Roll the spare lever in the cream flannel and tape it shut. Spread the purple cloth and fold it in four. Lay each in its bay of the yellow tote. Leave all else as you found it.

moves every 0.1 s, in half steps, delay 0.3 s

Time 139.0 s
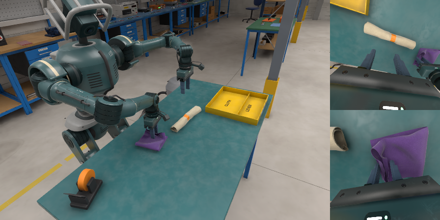C532 R479674463499600500464500407028e450594398 L521634505500600500450500413052e502581578

R496458490 L490506488
R485448465499500498503 L481510477
R473446434 L470516460503498501500
R467448417500500500503 L460522447
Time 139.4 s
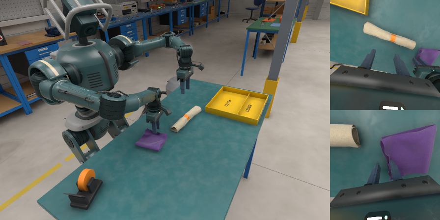C532 R480668466499600500464500407028e451591400 L521634504500600500450500413052e503581577

R462452406 L451526436502496499500
R458452403501500502503 L446528432e538504433
R457450402 L444530429502496499500e538504424
R459452401498500501503 L444530429e534506419
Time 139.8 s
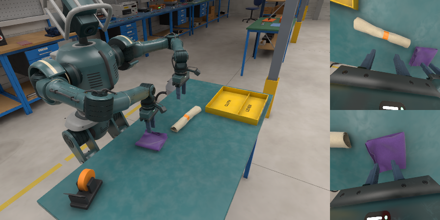C532 R473657450500600500464500407034e442583384 L512639493500600502451501413052e509582568

R458452399 L444532429500496500500
R458452399498500501504 L445528428500496500500
R459450401 L444528429502496499500
R459452401500500500503 L444530429
